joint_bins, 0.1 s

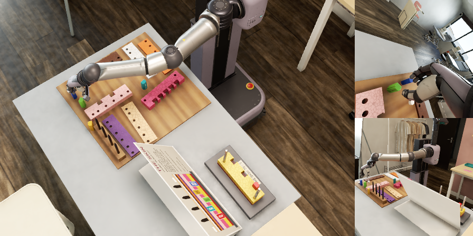R joints 93 73 -92 45 72 -57 30, -58 -777 122, 0 0 -100, -80 -60 0, 30, tips 13 18 104, 17 61 105, 3 61 105, -11 61 102. Torso joints 741. Base. Camera 882 -912 1576, -37 24 -90, 58 81 -2

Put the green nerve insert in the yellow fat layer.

127 128 131 128 126 130 129 94 128 128 128 128 128 128 128 128 128 128 128 128 128 128 128 128
